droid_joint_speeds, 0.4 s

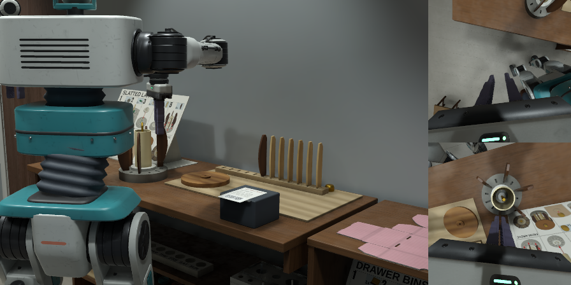R joints 88 16 -92 67 89 -87 -73, 557 -90 160, 0 0 -100, 83 56 0, 5. L joints 112 76 -85 132 112 -105 44, 300 300 308, 0 0 -100, -26 -97 0, 30. Torso joints 401. Base. Camera -1257 -539 482, 97 14 -19, 14 -99 0

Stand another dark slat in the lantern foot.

[-0.07, -0.01, -0.02, -0.02, -0.05, 0.06, -0.03, 1.00, 0.00, 0.00, 0.00, 0.00, 0.00, 0.00, 0.00, 0.77, 0.000, 0.000, 0.000, 0.000]
